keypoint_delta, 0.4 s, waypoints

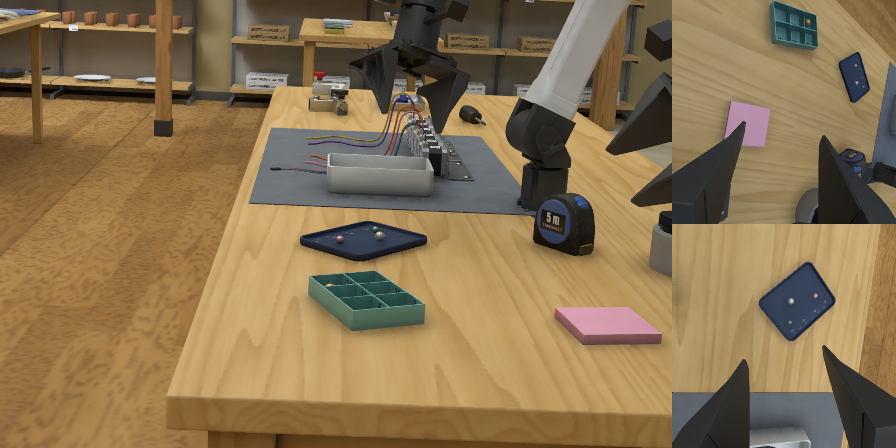R 105 197 1323, -19 90 -39, -89 -32 -31, 75. L 275 183 959, -54 79 29, -11 -42 90, 75. Camera 341, 1 25 97, 100 -5 0

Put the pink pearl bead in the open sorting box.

R484512472474509536510495483
